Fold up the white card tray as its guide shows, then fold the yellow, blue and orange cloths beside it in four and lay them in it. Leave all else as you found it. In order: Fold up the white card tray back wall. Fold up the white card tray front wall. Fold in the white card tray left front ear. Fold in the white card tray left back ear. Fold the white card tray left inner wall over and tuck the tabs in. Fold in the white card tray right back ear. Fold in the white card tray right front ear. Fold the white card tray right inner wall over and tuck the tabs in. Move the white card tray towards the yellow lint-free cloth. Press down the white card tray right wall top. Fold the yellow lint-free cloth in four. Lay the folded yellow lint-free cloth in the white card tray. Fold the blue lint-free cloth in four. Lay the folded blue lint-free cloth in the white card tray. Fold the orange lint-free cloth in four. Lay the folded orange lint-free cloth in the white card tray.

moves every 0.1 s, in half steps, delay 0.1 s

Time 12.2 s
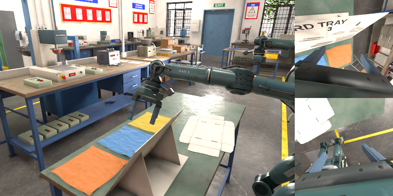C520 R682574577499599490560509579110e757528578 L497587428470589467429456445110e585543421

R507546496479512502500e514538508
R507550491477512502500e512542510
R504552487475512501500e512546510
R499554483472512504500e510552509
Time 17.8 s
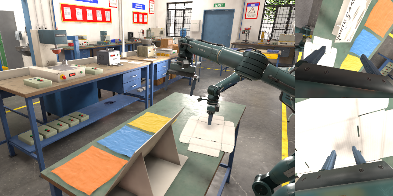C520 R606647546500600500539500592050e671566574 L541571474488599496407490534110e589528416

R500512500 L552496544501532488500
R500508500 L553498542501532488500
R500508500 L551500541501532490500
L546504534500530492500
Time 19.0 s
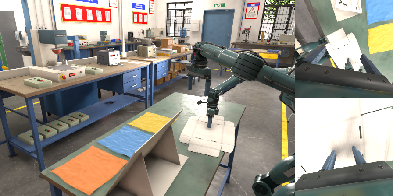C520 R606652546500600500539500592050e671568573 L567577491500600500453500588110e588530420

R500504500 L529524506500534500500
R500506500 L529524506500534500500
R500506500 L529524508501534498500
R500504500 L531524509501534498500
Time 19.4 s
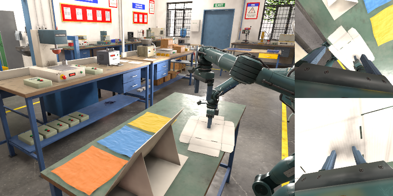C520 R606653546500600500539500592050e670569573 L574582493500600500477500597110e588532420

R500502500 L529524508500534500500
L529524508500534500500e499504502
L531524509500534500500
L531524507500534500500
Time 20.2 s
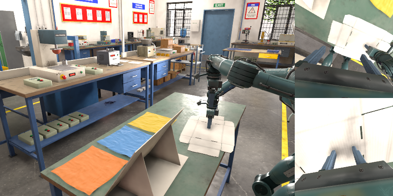C520 R606653546500600500539500592050e670569573 L587593496499600500528500596110e586536421

L529524508501534498500
L529526506500534500500e499506510
L529528506500534500500
L527528506500534500500
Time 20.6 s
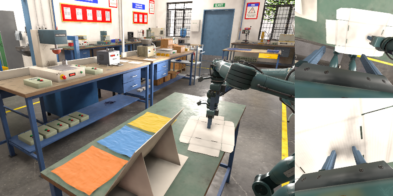C520 R606653546500600500539500592050e670569573 L593598498500600500551500586110e586539423

L524530505500534500500
L522532504500534500500
L522536504500534500500
L520536504500534500500
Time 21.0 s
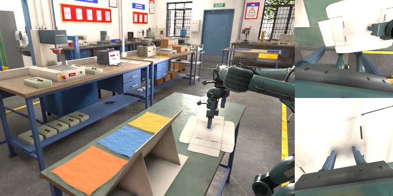C520 R606653546500600500539500592050e670569573 L599605499500600500571500570110e585542426

L520538502501536498500
L520538502501536498500e498514508
L518538503500534500500
L518536503500534500500
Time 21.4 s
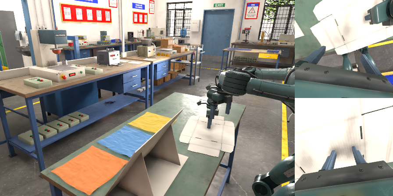C520 R606653546500600500539500592050e670569573 L603613499500600500587500549110e584546428

L520538502500534500500
L520538502502534501500
L520538504502534501500
L518538503500536500500
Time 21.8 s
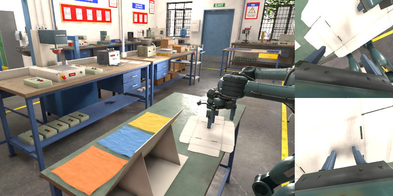C520 R606653546500600500539500592050e670569573 L607621500500600500597500525110e584550430

L518538503500536500500
L520538502500534500500
L520536502500534500500e502514515
L518536503500534500500e502512515
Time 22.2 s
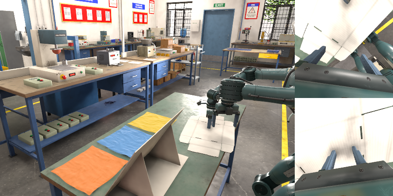C520 R606653546500600500539500592050e670569573 L611629500500600500600500499110e584555433

L518538503500534500500e502516515
L520538502500534500500
L520538502500536500500
L518534503500532500500
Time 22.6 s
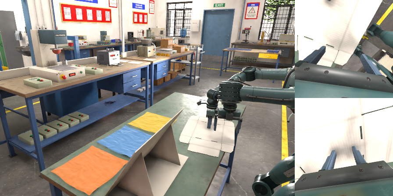C520 R606653546500600500539500592050e670569573 L615637501500600500596500473110e585558436

L510522501500520500500
hold
hold
hold
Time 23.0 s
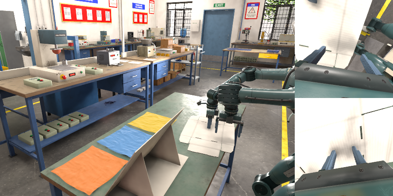C520 R606653546500600500539500592050e670569573 L617641501500600500592500461110e585561438

R500502500
R500504500
R500504500
R500504500
R500504500
R500506500
hold
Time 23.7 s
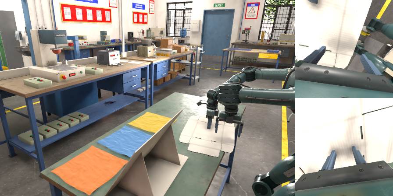C520 R606654546500600500539500592050e670570573 L617641501500600500592500461110e585561438

hold
L499508502502500507500
R500508500 L499514502506500514500
L500518500508500517500
L498516499508500517500
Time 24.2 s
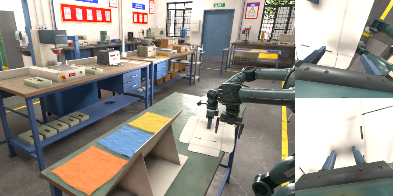C520 R606654546500600500539499592050e670570573 L617643501493600503592508462110e586561439

L498516499507500519500
L500516500507500519500
L500516500506500516500
L498516499506500516500e507500521
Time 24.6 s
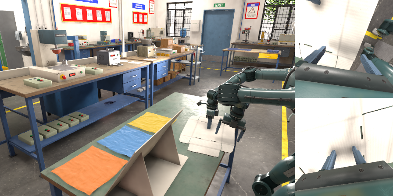C520 R606654546500600500539499592050e670570573 L617647501480598508590522462110e586562442

L499516502506500516500e508504523
L499514502506500514500
L498514501504500509500
L495514503503500505500
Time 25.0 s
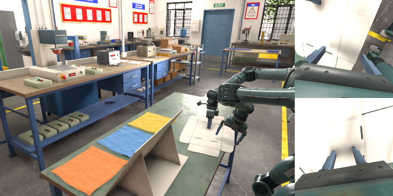C520 R606654546500600500539499592050e670570573 L617650501470594512587533464110e588563446

L493514504
L493514502
L491510504
L489504503
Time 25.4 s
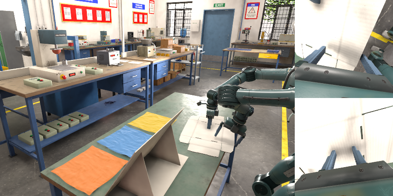C520 R606654546500600500539499592050e670570573 L616653501468594513587534464110e588565446

L489500503
L491496504
L493494504
L495490503
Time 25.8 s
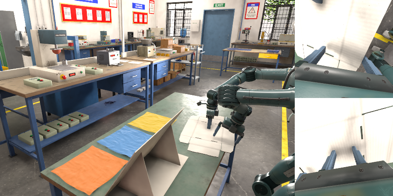C520 R606653546500600500539499592050e670570573 L614652502468594513587534464110e588565446

L495486503
L497484503
L495482505
L495478505
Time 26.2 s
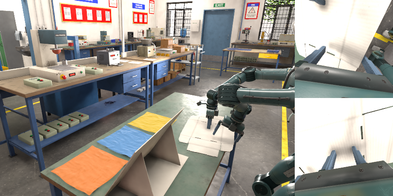C520 R606654546500600500539500592050e670570573 L614650502469594513587534464110e587564445

L492478506
L490478506
L488476507
R504512499 L487476509
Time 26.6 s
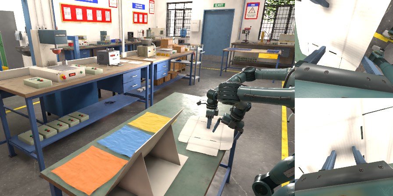C520 R606653546500600500539500592050e670570573 L612646502469594513587534463110e587561444

L490482507
hold
hold
L496498505
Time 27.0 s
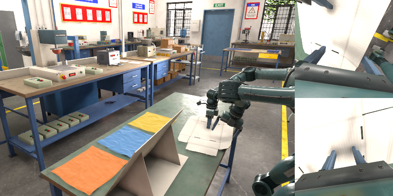C520 R606653546499600500539500592050e670570573 L611643503469594513587534463110e587559443

L494496507
R504514499 L487494509502502501500
L478490512502504501500
R504516499 L475486514501504498500
R503516497 L477484514499500496500e498480493
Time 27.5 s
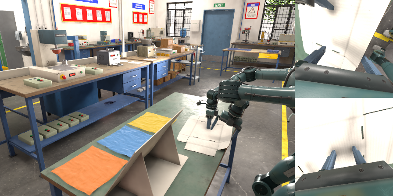C520 R605653546499600501539500592050e670570573 L609643504469594513586534461110e586559442

R505516497 L480484513498498493500
R505516497498498499500 L477488514496498491500
L473492515496498486500
L471494515494498484500
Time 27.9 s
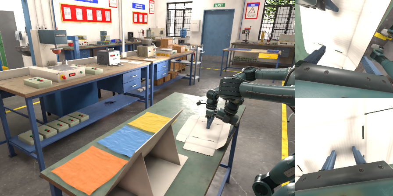C520 R605653546499600501539500592050e670570573 L606640505474596511587528460110e586556441

L475496516495500482500
L475498516494500484500
L473502515494498484500
L471506515494498484500
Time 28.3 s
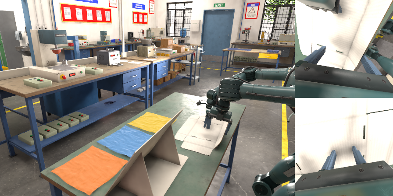C520 R605654546499600501539500592050e670570573 L601639508487599506590515458110e586556439

L473510513496498486500
L476512510495498488500
L479510509496498493500
L479508509
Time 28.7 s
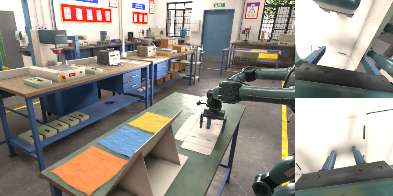C520 R605654546499600501539500592050e670570573 L596640510498600501591502459110e586559440

L479508509500500500500
L481508507500500500500
L481510507
L481510507
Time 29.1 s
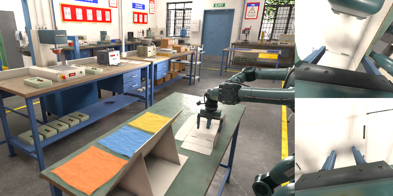C520 R605654546499600501539500592050e670570573 L593641511501600500591499459110e586561442

L484510506
L488510505
hold
hold
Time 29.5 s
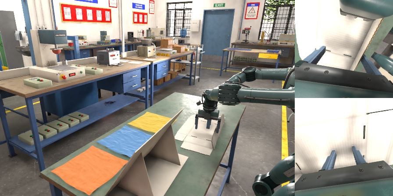C520 R605654546499600501539500592050e670570573 L591642512501600500591499459110e586562442

hold
L498498499
L501490498e499484498
L502484499
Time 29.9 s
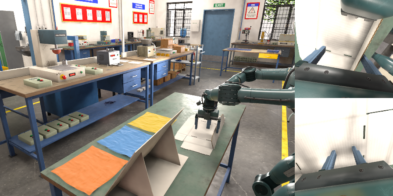C520 R605653546499600501539500592050e670570573 L591642512501600500591499459110e586562442

L504482499
L502482499
L500482500
L495480503
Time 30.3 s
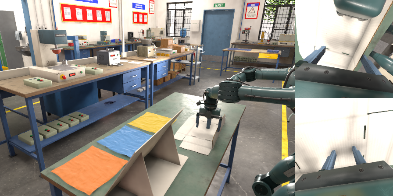C520 R605654546499600501539500592050e670570573 L592638512500600500591500459110e586559442

L493478504
L486476506
L481480509
L473484513
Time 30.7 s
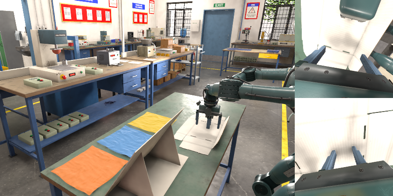C520 R605654546499600501539500592050e670570573 L591634512499600500591501459110e586557441

L466488517
L457490519
L457492519
L473496513
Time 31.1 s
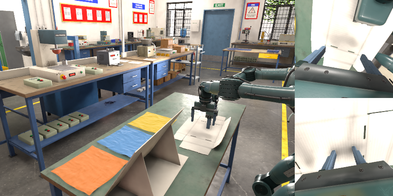C520 R605654546499600501539500592050e670570573 L583631516500600500591500459110e587557443

L490500506
hold
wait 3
L498502501
L497502503
